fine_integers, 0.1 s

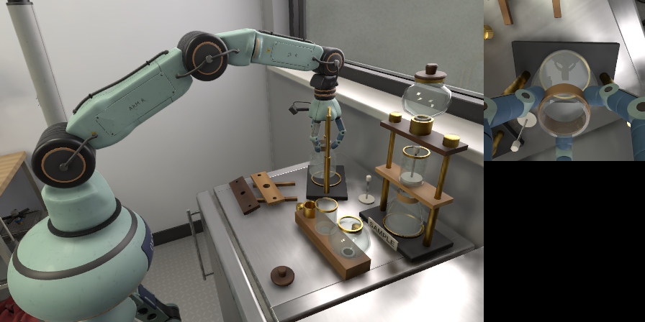R 667 41 144, -2 -1 -100, 87 50 -3, 43, tips 0 -30 146, 25 15 146, -26 14 146. Base. Camera 197 -715 589, 23 85 -48, 94 -32 -11
66661,4061,14440,-15657,-27092,349,4284,0,-2970,14584,2513,1477,14595,-2566,1434,14607,0,0,0

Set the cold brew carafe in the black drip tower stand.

68228,3784,13597,-15808,-27094,263,2822,0,-1411,13974,552,331,13676,-571,353,13710,-17,16,0
